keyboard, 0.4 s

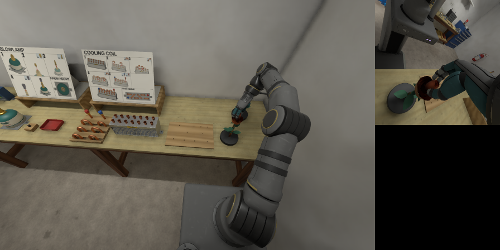R 255 513 459, 0 100 0, -81 0 -59, 24, tips 12 21 105, 20 58 105, 6 58 105. Camera 731, 0 79 61, 100 0 0

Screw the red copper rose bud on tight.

> x10 thumb 0 -1 0 index 0 -7 0 middle 0 -7 0
